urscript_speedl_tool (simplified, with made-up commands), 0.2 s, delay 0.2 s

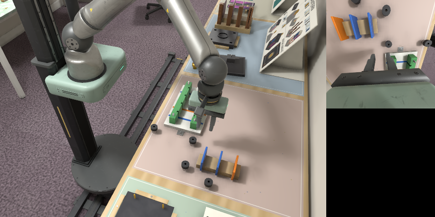R 126 659 582, 0 100 1, -94 0 35, 31. Camera 754, -1 71 71, 100 2 0

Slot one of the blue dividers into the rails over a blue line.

speedl(in_tool([0.129, -0.031, 0.017, 0.00, 0.00, 0.00]), a=5)
rq_move(189)
